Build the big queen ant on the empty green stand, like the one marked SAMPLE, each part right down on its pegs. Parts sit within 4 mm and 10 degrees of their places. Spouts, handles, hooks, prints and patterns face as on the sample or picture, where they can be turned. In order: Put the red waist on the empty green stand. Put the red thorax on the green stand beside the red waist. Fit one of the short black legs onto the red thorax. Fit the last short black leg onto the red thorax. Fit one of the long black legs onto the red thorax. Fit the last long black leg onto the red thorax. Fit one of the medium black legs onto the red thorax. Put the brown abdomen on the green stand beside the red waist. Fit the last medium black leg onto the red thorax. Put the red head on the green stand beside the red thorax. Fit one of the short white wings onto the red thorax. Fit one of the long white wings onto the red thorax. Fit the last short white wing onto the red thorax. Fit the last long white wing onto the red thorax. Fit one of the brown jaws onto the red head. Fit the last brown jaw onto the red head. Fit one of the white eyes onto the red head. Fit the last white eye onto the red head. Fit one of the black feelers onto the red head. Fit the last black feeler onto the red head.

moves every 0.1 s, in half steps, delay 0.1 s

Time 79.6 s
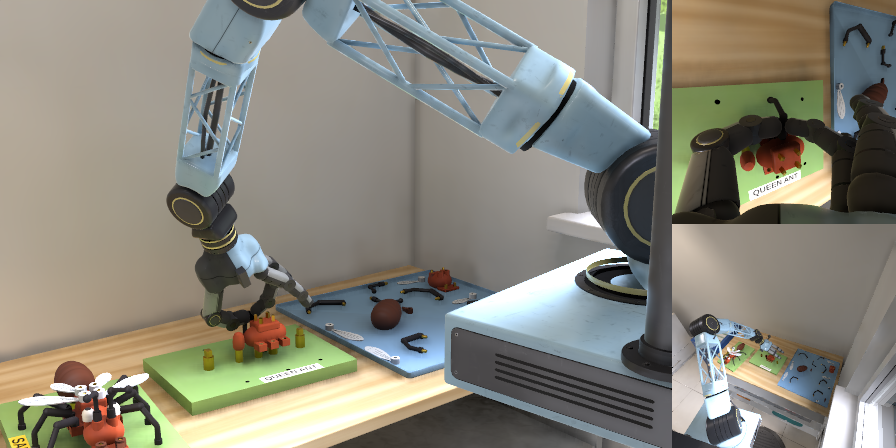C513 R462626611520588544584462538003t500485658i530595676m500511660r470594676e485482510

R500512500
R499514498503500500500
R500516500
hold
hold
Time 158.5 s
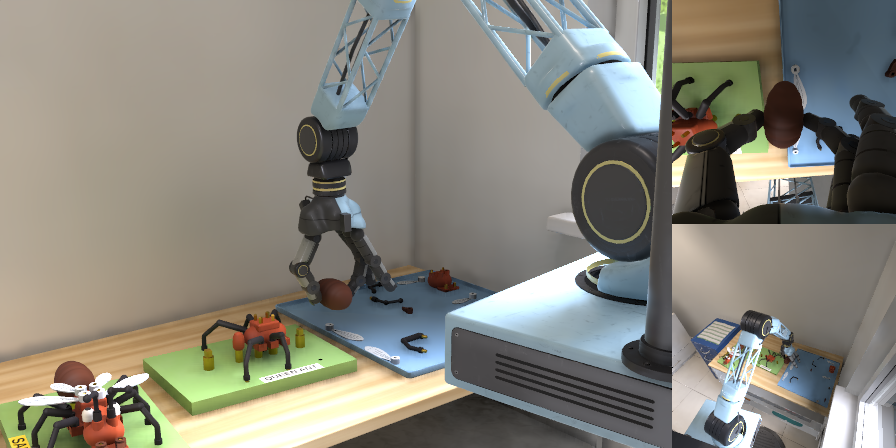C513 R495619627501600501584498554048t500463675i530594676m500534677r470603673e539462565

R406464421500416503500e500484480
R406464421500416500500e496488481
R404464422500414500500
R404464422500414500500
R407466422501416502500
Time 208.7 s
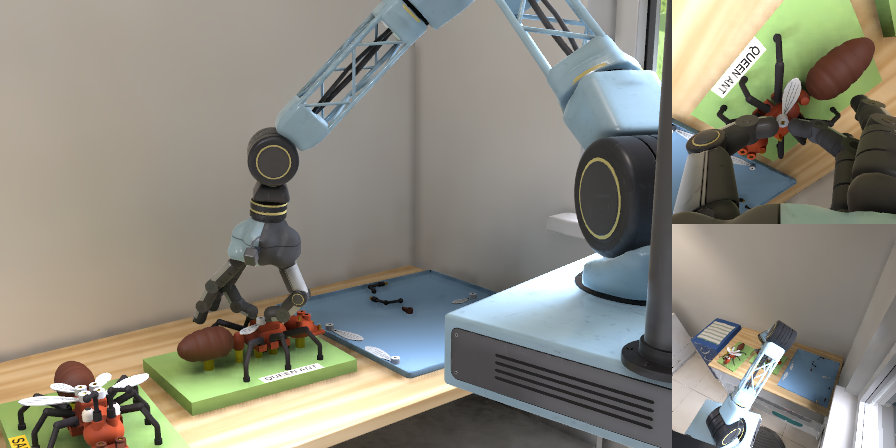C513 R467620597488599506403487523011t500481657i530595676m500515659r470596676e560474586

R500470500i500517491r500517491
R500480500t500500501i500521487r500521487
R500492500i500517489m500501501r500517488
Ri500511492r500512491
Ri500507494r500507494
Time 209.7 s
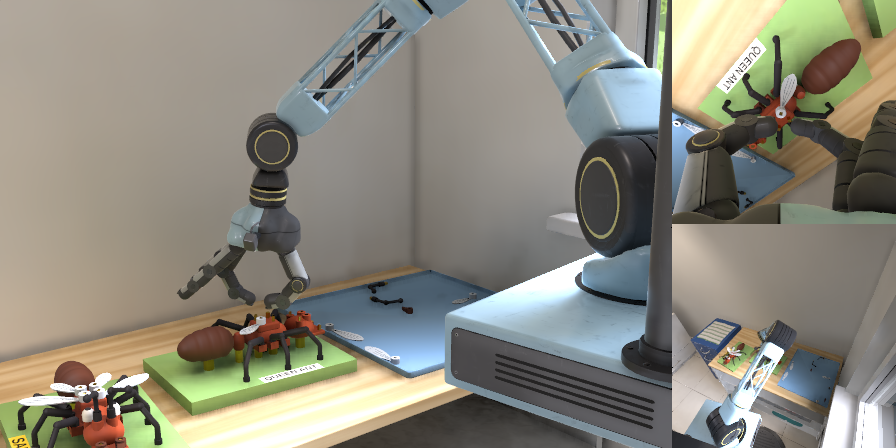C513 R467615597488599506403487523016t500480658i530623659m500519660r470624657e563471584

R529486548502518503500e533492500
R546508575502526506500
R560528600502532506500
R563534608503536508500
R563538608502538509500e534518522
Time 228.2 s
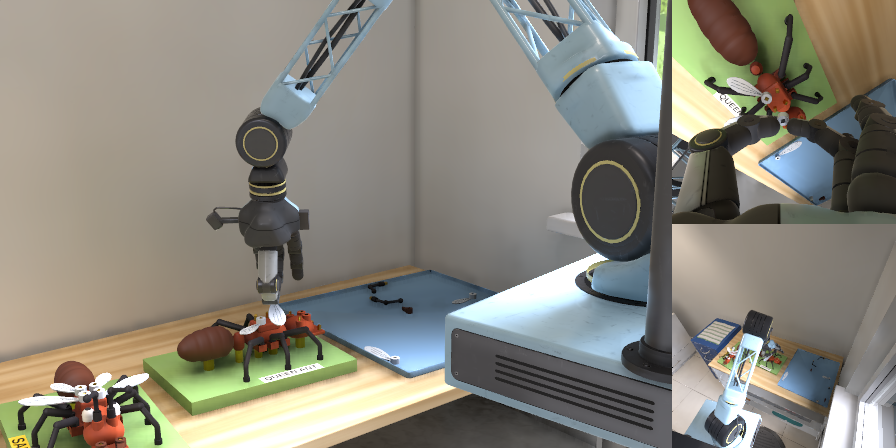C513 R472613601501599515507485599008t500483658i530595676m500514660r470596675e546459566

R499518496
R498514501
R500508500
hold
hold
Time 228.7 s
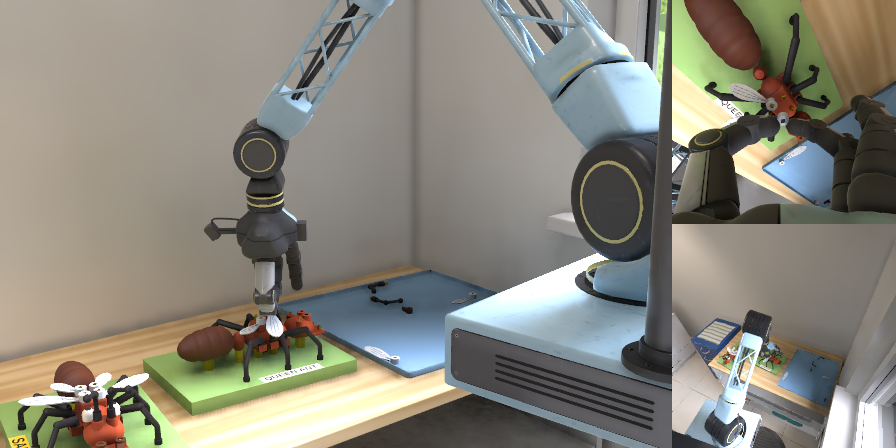C513 R472617600501599515508485599008t500483658i530595676m500514660r470596675e543461566

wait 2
R504500499499502496500
R506502498500506493500
R506508498500504493500
R502512499
R503512500
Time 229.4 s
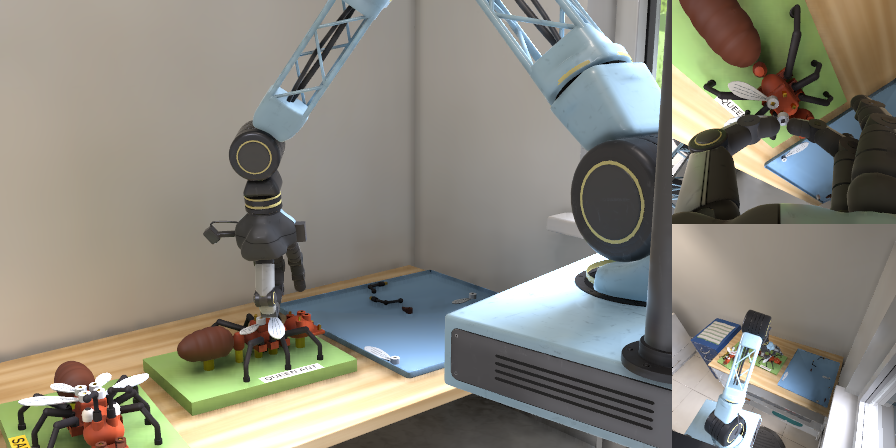C513 R473618599505599514509485598008t500483658i530595676m500514660r470596675e541462566

R500508500
R500504500
R500504500
hold
hold
R501506502
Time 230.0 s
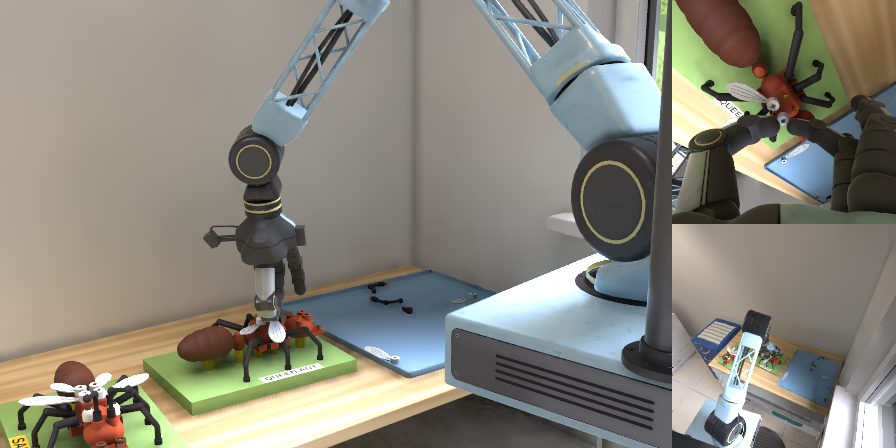C513 R473619600505599514509485598008t500483658i530595676m500514660r470596675e540463566

R503510500
R503514500502502499500
R502516499e494508505
R500516500
R501518502
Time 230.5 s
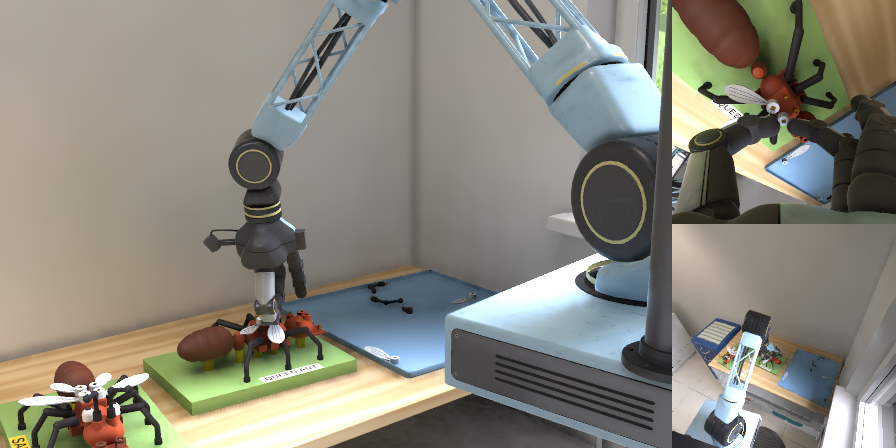C513 R473621600506599515510485598008t500483658i530595676m500514660r470596675e539463566

hold
hold
R502508499t500505498i500499501m500489495r500499501
R502504499t500502499i500499500m500496498
R500502500t500499500i500500499m500500501r500500499
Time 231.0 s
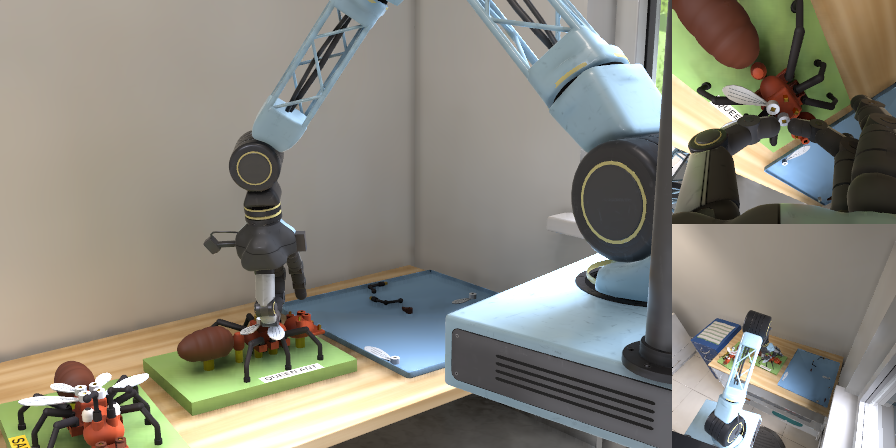C513 R473622600506599515510485598008t500483657i530595676m500515660r470596676e539464567

R501500502i500501500m500501500r500500499
R500488500t500499500i500501500
R502476499t500498500m500502500r500501500
R502466499t500498500i500501499m500503500r500503499
R500470500i500515492r500512494
R500482500i500517491r500517491
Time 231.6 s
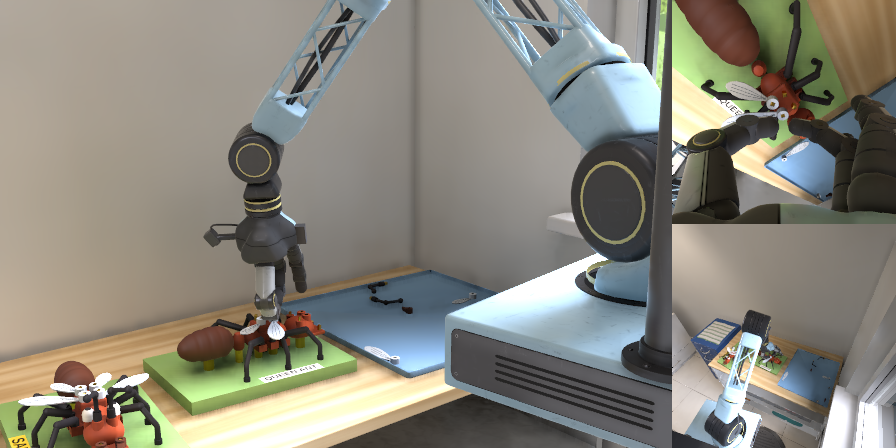C513 R473618600506599515510485598012t500481658i530596676m500516660r470596675e541462565

R500494500i500516490r500521487
Ri500515489r500517488
Ri500513490r500512491
Ri500509493
Ri500505496r500503497
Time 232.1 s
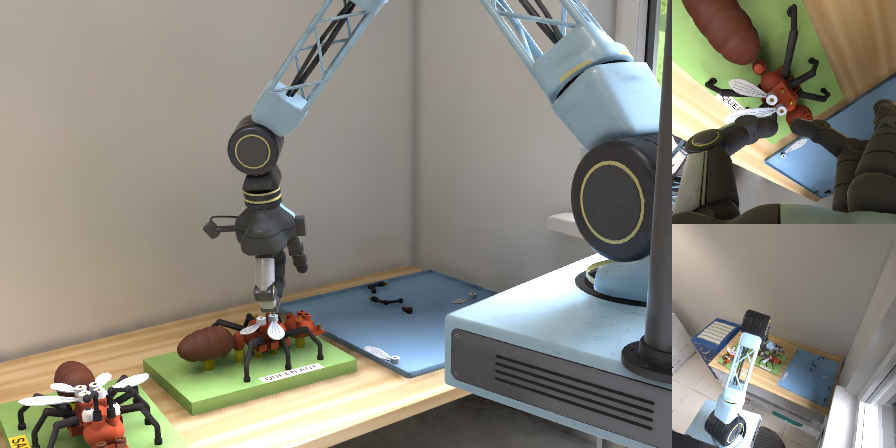C513 R473615600506599515510485598014t500480657i530620661m500518660r470621660e542460564

R501498502t500498501m500501500r500501499
R509484508t500497501m500503500r500501499
R523474520500498500500r500504496
R549480546498496501500t500498500e549488516
R575498567498496501500r500503497e562498533
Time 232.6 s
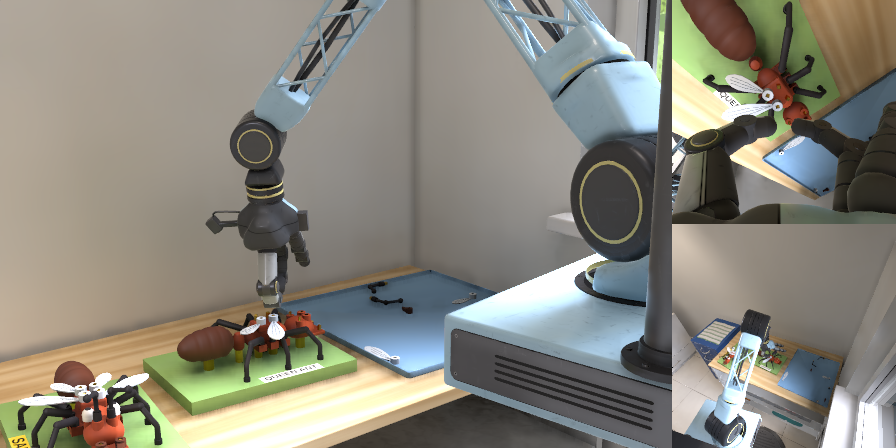C513 R475613601506599515510484598018t500478658i530625657m500520660r470622659e544459564

R593514585496494501500r500504496
R597520590496494501500r500503497
R598520591497494502500
R598520591498494501500e572518543
R600522590498494501500r500503497e574524545
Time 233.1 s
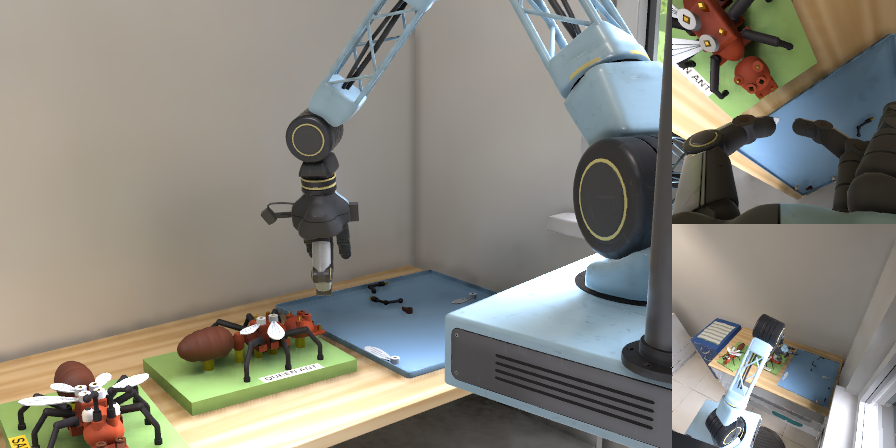C513 R497615621504599513505487599020t500478658i530625657m500521660r470622660e561460573

R600524590498492501500e575528544
R597522590498492501500e576528541
R597520590498494501500e576532541
R598520591498494501500r500503497e576536538
R600522590498494501500e576540535
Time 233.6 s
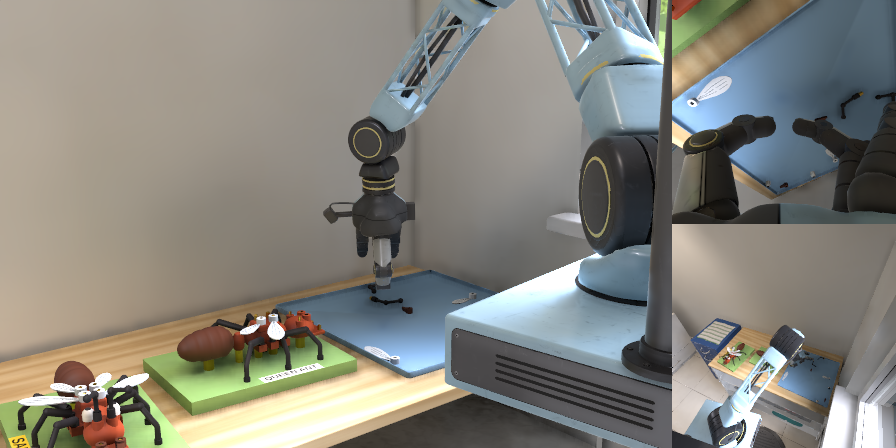C513 R522620644502599511498489599020t500478658i530625657m500521660r470621660e581467585

R599522589498494501500e575544534
R597522590498494501500r500503497e574546532
R597522590498494501500e573550531
R599522589498494501500r500503497e570554530
R593520585500494503500r500503497e565554527
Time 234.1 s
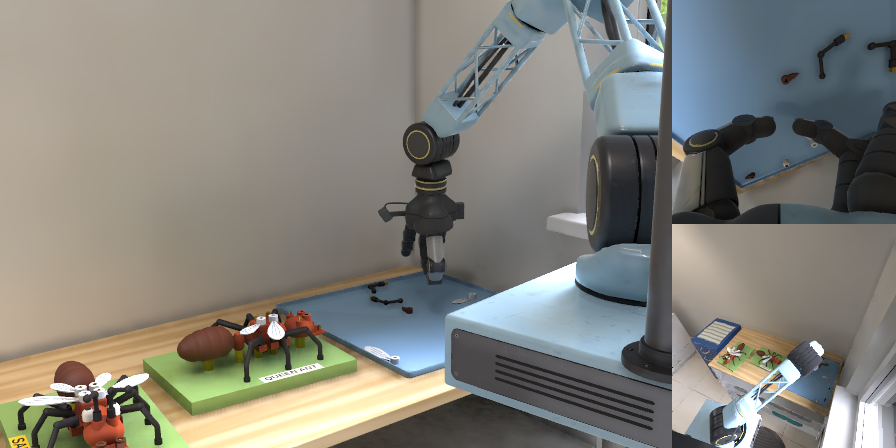C513 R548626667500600508493492599020t500478658i530625657m500521660r470619662e601480593

R583520578501494502500r500503497e555554524
R565520561500496500500r500503497
R548518544500496500500
R532516529
R522516519
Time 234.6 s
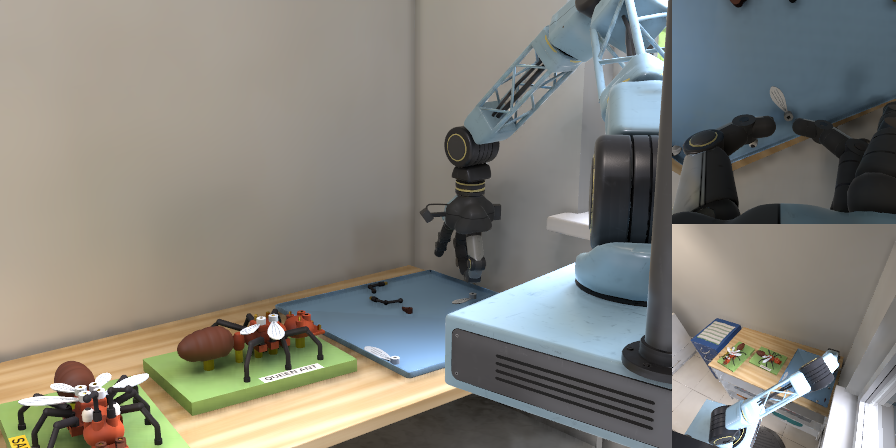C513 R567631685499600507488493599020t500477658i530625657m500521660r470616664e614493599

R510514510r500506495
R502512503
R497508500
Rr500505496
Rr500505496
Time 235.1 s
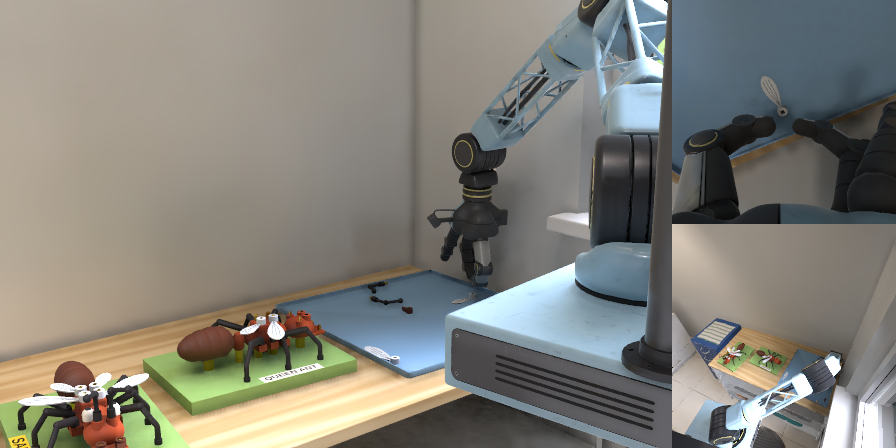C513 R570635687499600507487493599020t500477658i530625657m500521660r470618663e615496601

Rr500505496
Rr500504496
Rr500503497
hold
hold
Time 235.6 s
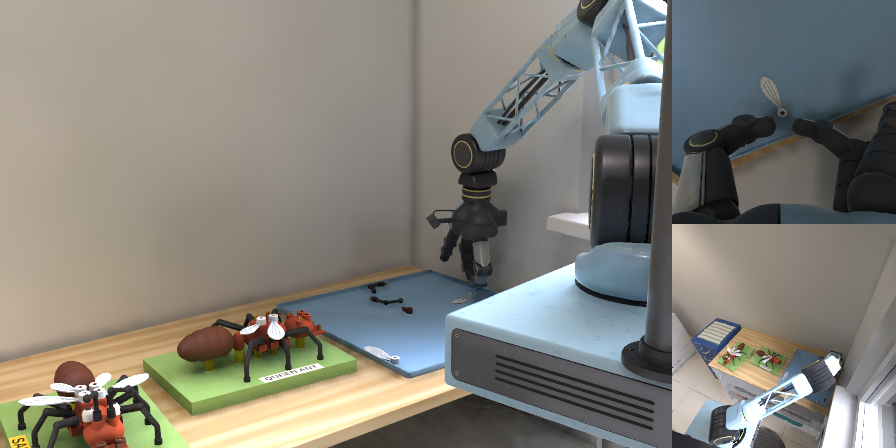C513 R570635687499600507488492599020t500477658i530625657m500521660r470623658e614496601

R500516500
R500530500
R500538500
R500530500
R500518500
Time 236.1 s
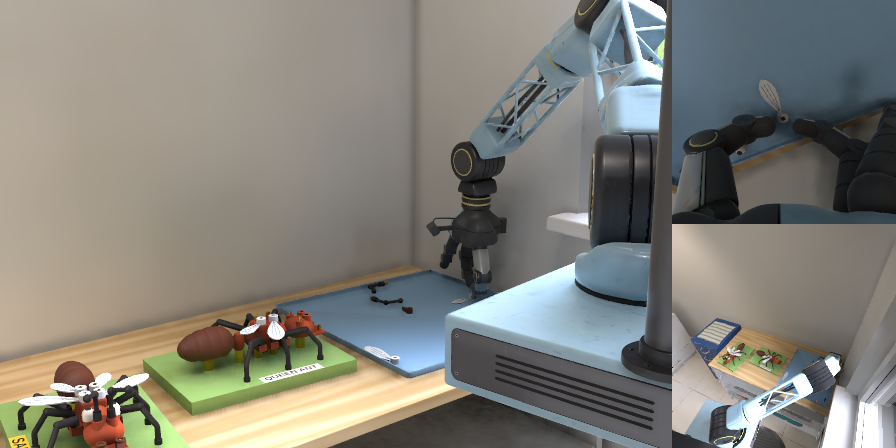C513 R570640688499600507488493599020t500477658i530625657m500521660r470625657e614499602

hold
hold
Rt500502500m500498500
Rt500505500m500495500
Rm500495500
Rt500504500m500495500
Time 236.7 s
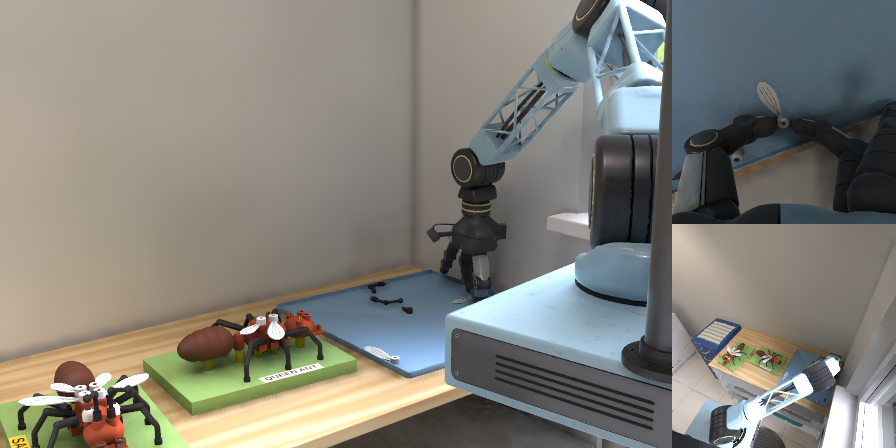C513 R570642688499600507488492599017t500479658i530625657m500519660r470625657e613500603

Rt500503500m500494500
Rt500503500m500495500
Rt500500499m500498498
Rt500502498i500496503m500495497r500496503
Ri500494505m500496497r500493506
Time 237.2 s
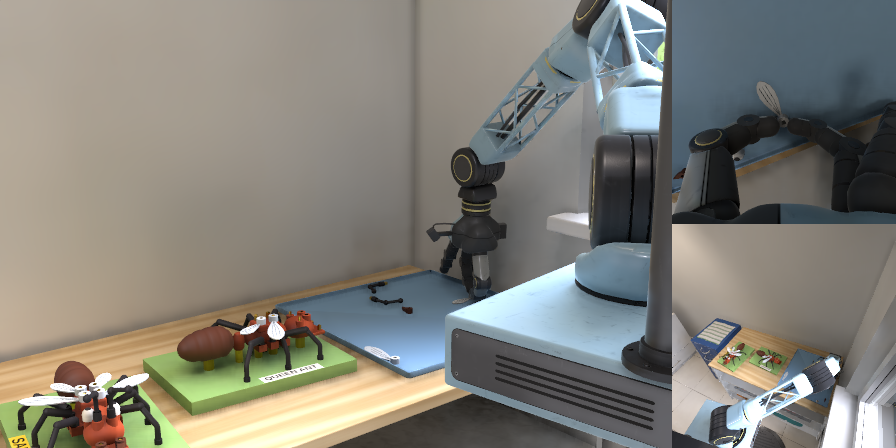C513 R570642688499600508488492599009t500482658i530625657m500514661r470625657e613500603

Rt500504498i500493506m500494497r500493506
Ri500492506m500493497r500493506
Rt500505498i500492506m500492497r500492506
Ri500492506m500491496r500492505
R500498500t500506497i500492505r500493504
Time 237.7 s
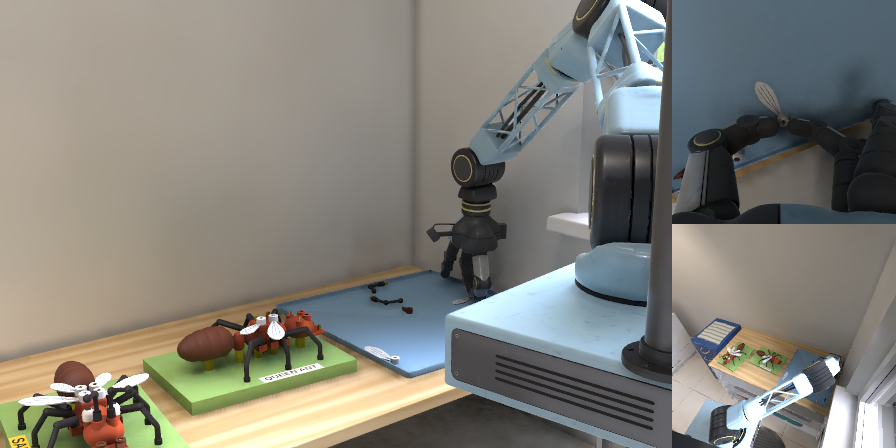C513 R570642688499600507488492599009t500482658i530615665m500514660r470615665e613500603

R500478500i500493505m500490495r500493504e511492494
R498456497t500507496i500494504m500489494r500492505
R478448481500504500500i500493504m500488494r500493504
R454458462500508500500t500508496i500496502r500492504
R426468441500512500500i500496502r500493504
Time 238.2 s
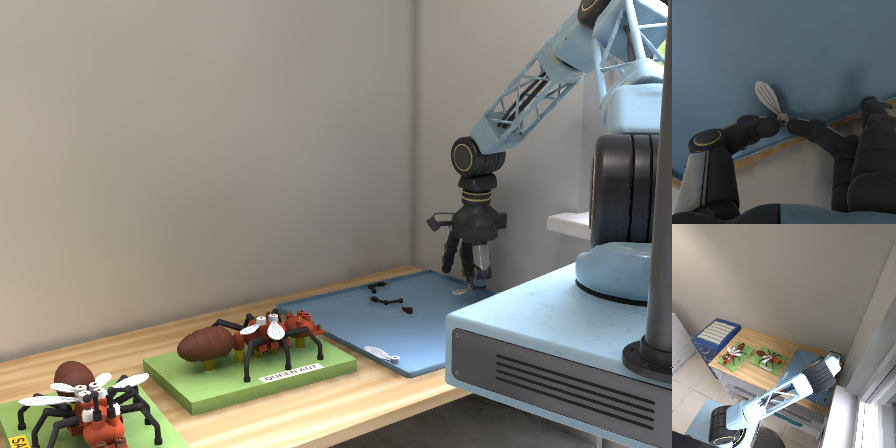C513 R569635686499600508489492599008t500482658i530605672m500514660r470603672e614496600

R411474424500514500500i500496502r500494503e443444478
R399478415498516501500e435446476
R397480415498518501500i500496502m500488493e430450477
R397480415499518498500e425454476
R397480415499516498500i500497501r500499500
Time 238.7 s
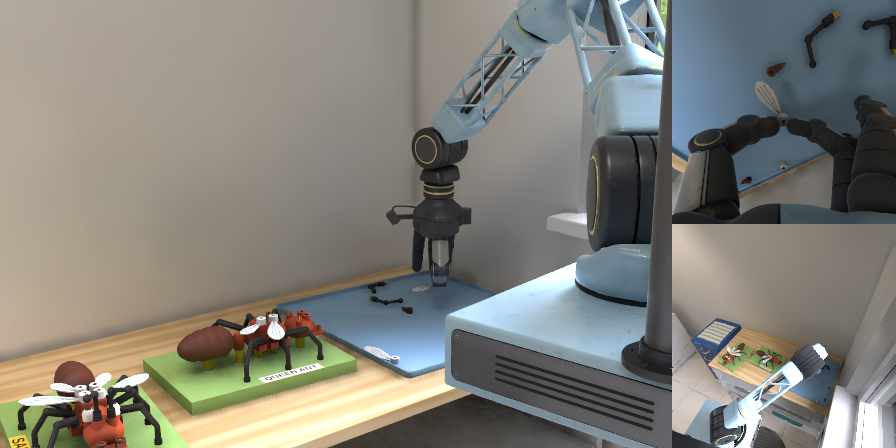C513 R546628668499600508502492600008t500482658i530599675m500514661r470596676e599481595

R397480415500516500500
R398480414498516501500
R398480414498516501500e427468469
R397480415498516501500e429472468
R399480415500518500500i500499500e426474465
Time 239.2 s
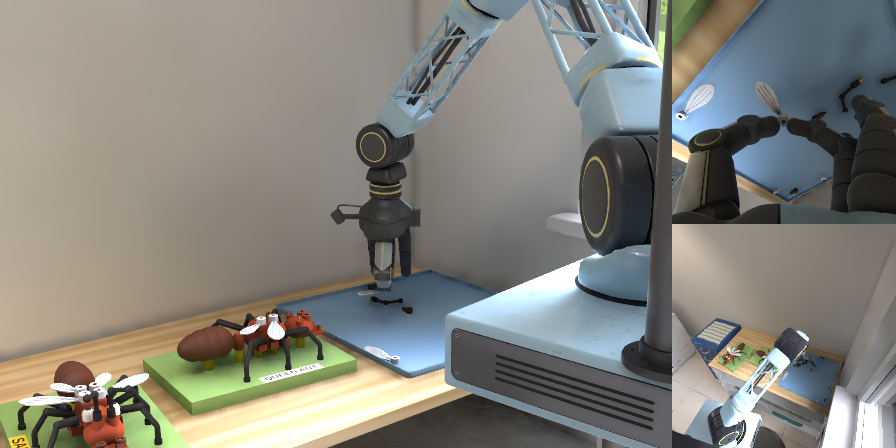C513 R520623646500600508517492598008t500482658i530596676m500514661r470594676e578471587

R398480414500518500500e425478463
R398480414500516500500e427480462
R398480417498516501500e428484461
R398480417498516501500e428488461
R399480415500516500500e430490460
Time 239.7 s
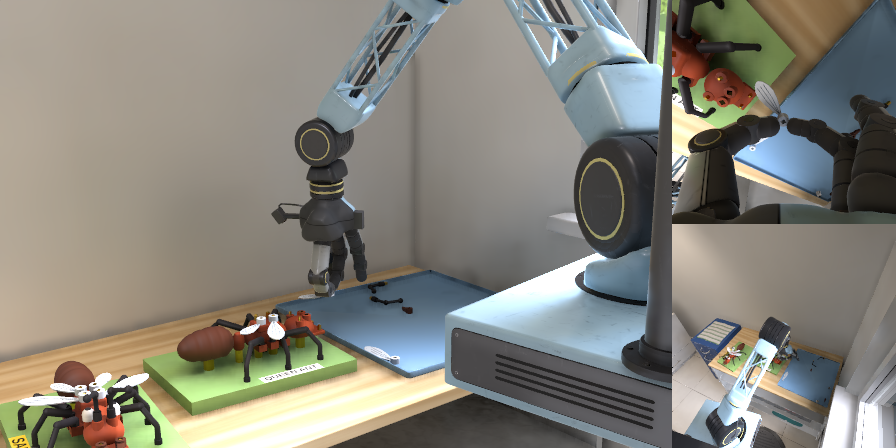C513 R494618625501600508532492595008t500482658i530594676m500514661r470595676e559465577

R405482419500516500500e434494462
R412486426500514500500e441498464
R430492443500512500500e452500473
R448496457500508500500
R466502471498506501500
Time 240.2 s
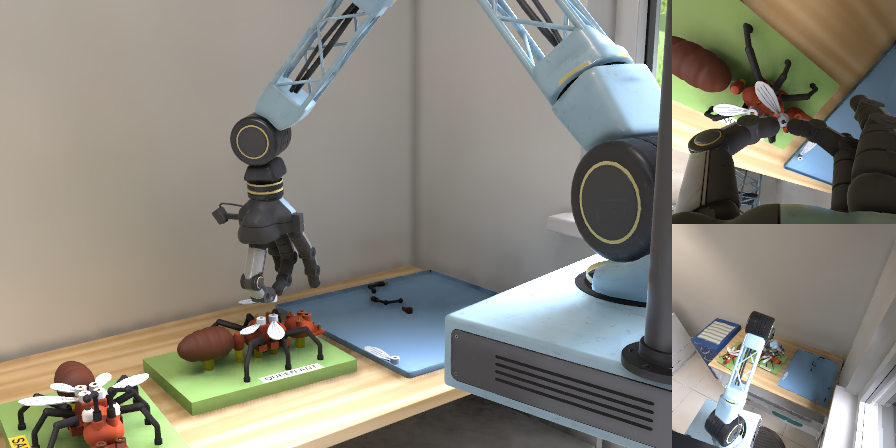C513 R470615606503600508544492589008t500482658i530594676m500514661r470595676e543463568

R477508480
R488512491
R495512496
R500508500
hold
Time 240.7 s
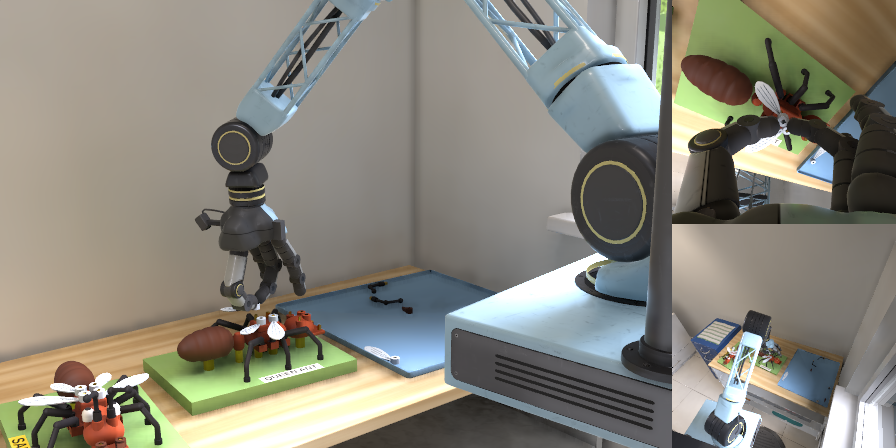C513 R465616601503600507547493588008t500482658i530594676m500514661r470595676e538465567

hold
R500500500
hold
hold
R500500500501506494500
R500504497500510487500
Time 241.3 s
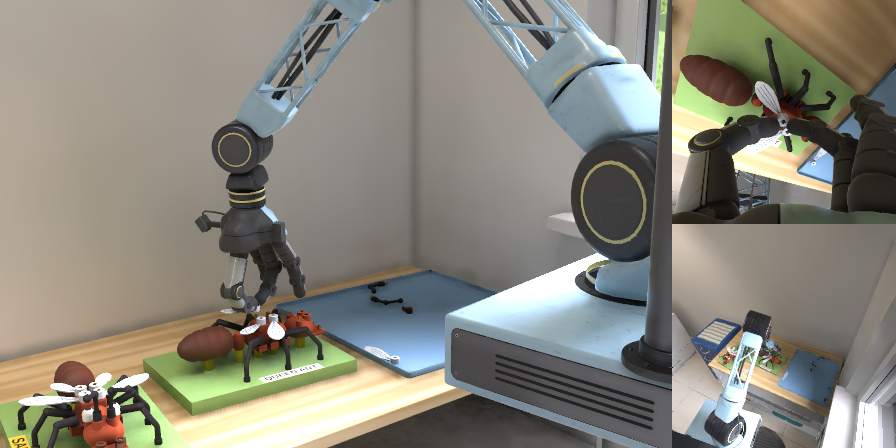C513 R465617601503600507547493588008t500482658i530594676m500514661r470595676e538465567

R499508496500508490500
R500512497
R501510502
R501510502
hold
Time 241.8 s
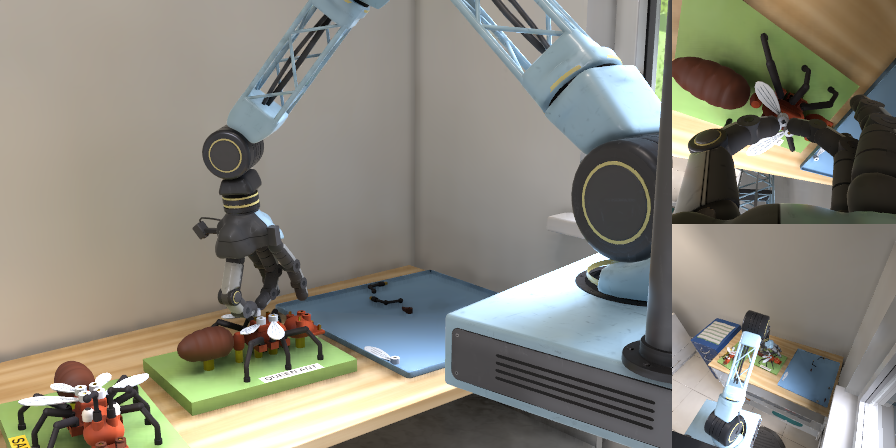C513 R465619601508599507550490586008t500482658i530594676m500514661r470595676e534467566

hold
hold
R500506500
R503510500
R503514500
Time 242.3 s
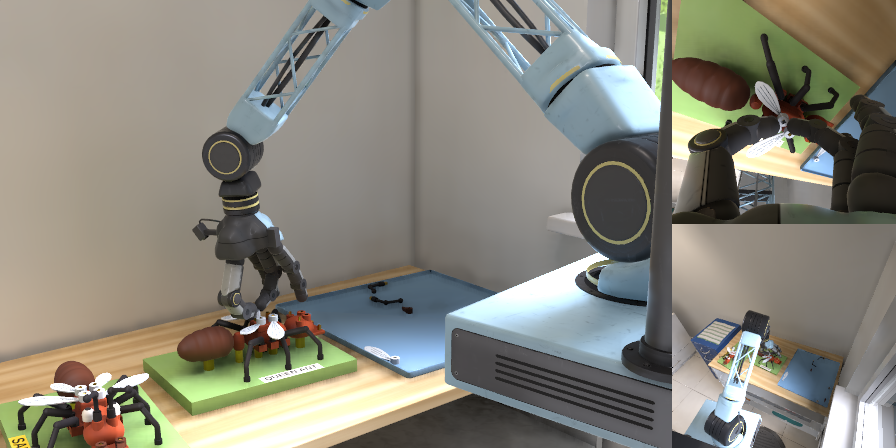C513 R465620601508599507550490586008t500482658i530594676m500514661r470595676e533467567

R503516500
R503516500
R503520500
hold
R504518502
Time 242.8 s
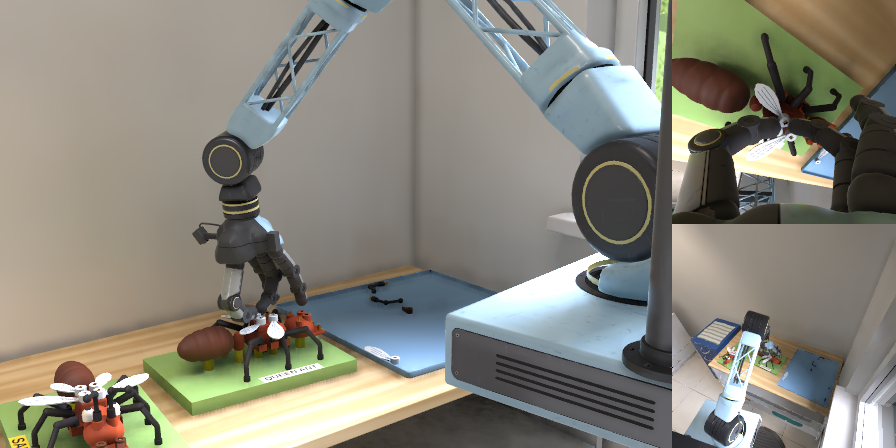C513 R465621601508599507550490586009t500484656i530594676m500516661r470595676e533468567

R501500502
hold
R501502502
hold
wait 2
R504502502t500504498m500492496
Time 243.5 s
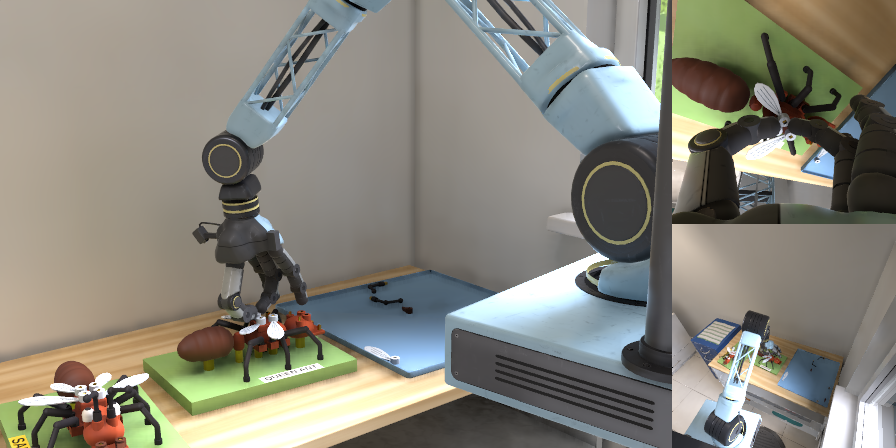C513 R465621601508599506550490586008t500484657i530594676m500515661r470595676e533468567

R504500502t500501500m500499500
Rt500499500m500501500
R501498502
R501486502t500498500m500502500
R501474502t500498500m500502500
